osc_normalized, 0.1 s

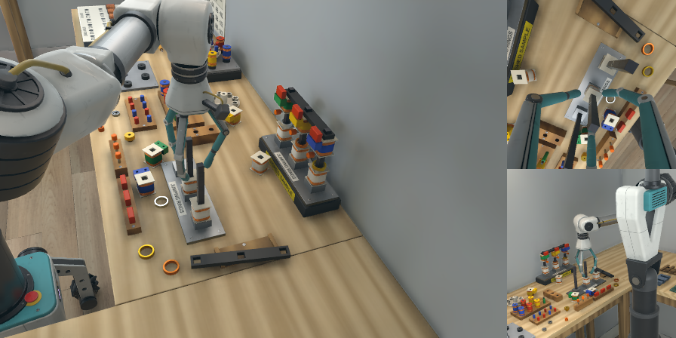R 494 -233 91, -1 1 -100, -99 15 1, 50, tips 0 -31 199, 27 16 199, -27 16 200. Base. Camera 285 -829 630, 39 65 -65, 89 -45 8

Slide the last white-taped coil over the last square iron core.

[0.002, 0.002, 0.136, -0.001, -0.001, -0.100, 0.43, 0.000, 0.000, 0.000, 0.000, 0.000, 0.000, 0.000, 0.000, 0.000, 0.000, 0.000, 0.000]
